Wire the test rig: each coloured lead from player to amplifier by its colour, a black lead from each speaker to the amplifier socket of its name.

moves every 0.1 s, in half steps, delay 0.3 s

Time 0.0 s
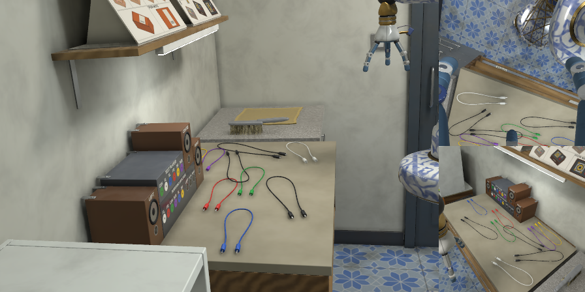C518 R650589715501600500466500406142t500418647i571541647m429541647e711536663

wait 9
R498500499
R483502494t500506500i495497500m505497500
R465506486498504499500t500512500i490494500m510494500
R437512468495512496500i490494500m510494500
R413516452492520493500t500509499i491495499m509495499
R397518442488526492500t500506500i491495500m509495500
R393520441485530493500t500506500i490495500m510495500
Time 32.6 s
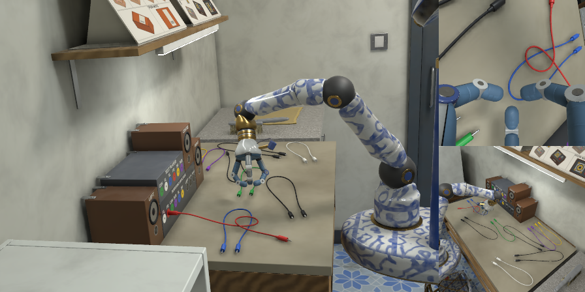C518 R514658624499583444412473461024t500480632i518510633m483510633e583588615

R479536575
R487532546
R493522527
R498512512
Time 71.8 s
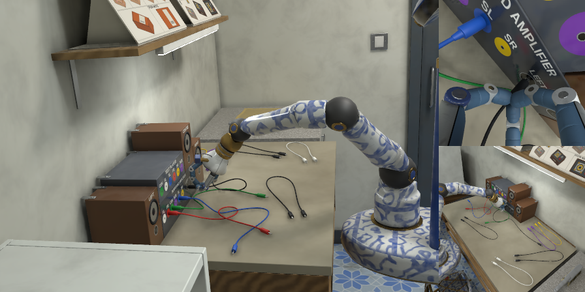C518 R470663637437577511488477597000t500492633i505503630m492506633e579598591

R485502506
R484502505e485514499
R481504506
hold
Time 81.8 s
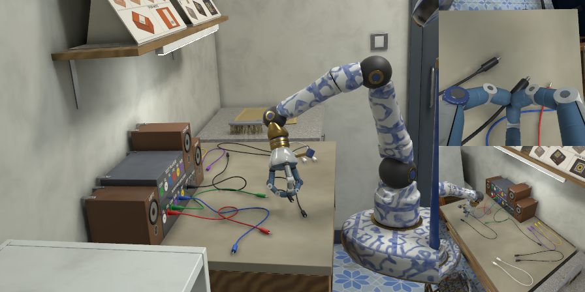C518 R542660600508584446420473446001t500491632i506503629m493506633e609575616

R491490509500502500500
R477480520500508500500
R458478539498528499500e482506492
R443484557496548499500
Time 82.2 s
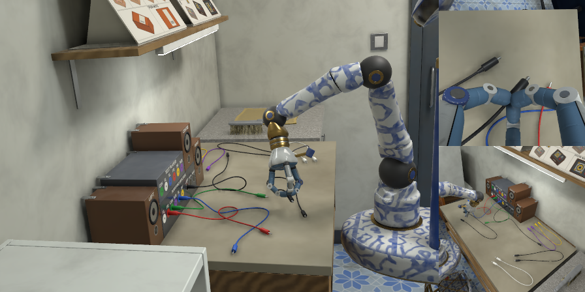C518 R542660600508584446420473446001t500491632i506503629m493506633e609575616

R438490559496560499500t500507495m510492492
R441494558497564497500t500508495i495497497m511492491
R446496554497564497500t500509494i494497495m512491490
R447498550496564499500i493496495m512491489
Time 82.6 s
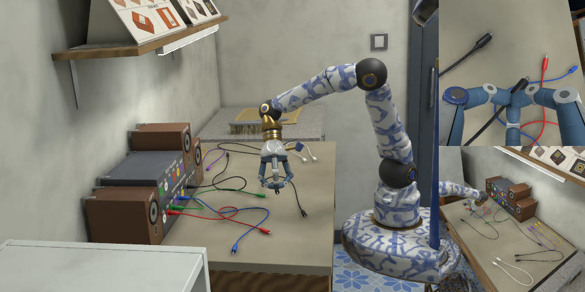C518 R532656609495583444409473468001t500491632i506503629m493506633e606576615

R451498547497564501500t500510494e507498498
R451498547497566501500e508498494
R449498544497566501500e507498492
R450498542496566501500e504500489
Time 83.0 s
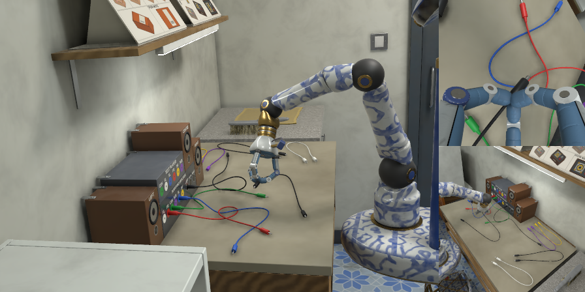C518 R519655621472582450404475513001t500491632i506503629m493507633e604577615

R449498540496566501500i492495494m513489488e499504483
R447498539497564503500e492508474
R441496537499564504500
R437496538499566504500
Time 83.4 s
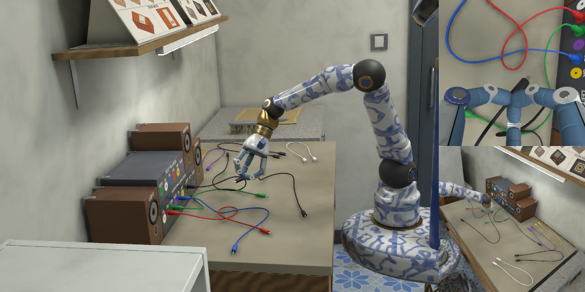C518 R508655631452581466421477557001t500492633i506503629m493507633e604577613

R429498535498566506500
R424502532498562506500
R427518524499554504500
R438534515499542504500
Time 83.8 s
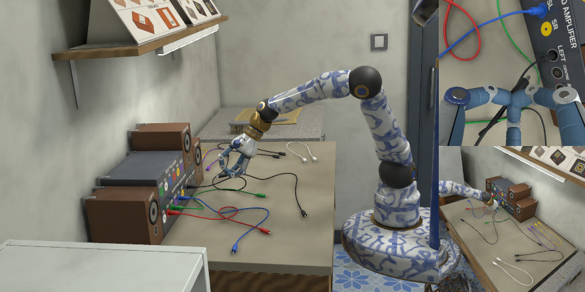C518 R495654640440580490456478587001t500492633i506503629m493507633e599580606

R459536509501526504500e454544468
R478528503e473526485
R493514502
R497504501
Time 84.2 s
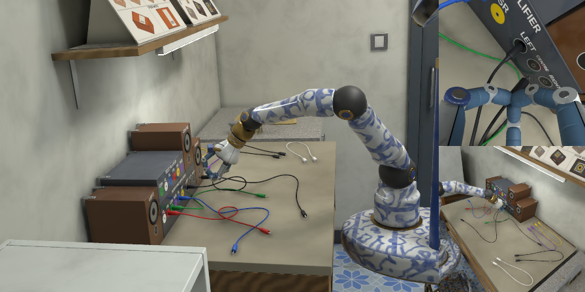C518 R480659645440579511490479597001t500492633i506503629m493507633e586591595

R500500500
hold
hold
R494500500500496500500
